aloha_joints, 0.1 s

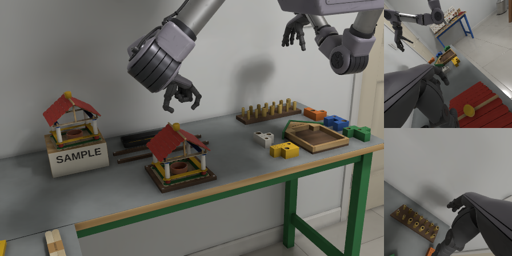R joints 14 -3 116 -3 -94 -1, 511 -258 317, 0 0 -100, 100 0 0, 96, tips 15 -12 123, 26 105 124, 5 106 125, -16 106 122, -40 102 103. L joints -18 49 124 79 -78 -65, 300 311 212, 0 -1 -100, -3 100 -1, 36, tips 15 -12 114, 24 -81 115, 5 -44 74, -11 -40 66, -27 -38 59. Torso joints 638. Base. Camera -826 727 628, 86 -34 -37, -39 -92 -5
[-0.319, 0.848, 2.160, 1.387, -1.370, -1.141, 0.37, 0.015, -0.012, 0.114, 0.024, -0.081, 0.115, 0.005, -0.044, 0.074, -0.011, -0.040, 0.066, -0.027, -0.038, 0.059, 0.249, -0.051, 2.033, -0.047, -1.636, -0.023, 1.00, 0.015, -0.012, 0.123, 0.026, 0.105, 0.124, 0.005, 0.106, 0.125, -0.016, 0.106, 0.122, -0.040, 0.102, 0.103, 0.638, 0.000, 0.000, 0.000]

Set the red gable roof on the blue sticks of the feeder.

[-0.207, 0.688, 2.204, 1.292, -1.550, -1.055, 0.37, 0.015, -0.012, 0.113, 0.024, -0.081, 0.115, 0.005, -0.044, 0.073, -0.011, -0.040, 0.065, -0.027, -0.038, 0.059, 0.249, -0.051, 2.033, -0.047, -1.636, -0.023, 1.00, 0.015, -0.012, 0.123, 0.026, 0.105, 0.124, 0.005, 0.106, 0.125, -0.016, 0.106, 0.122, -0.040, 0.102, 0.103, 0.638, 0.000, 0.000, 0.000]
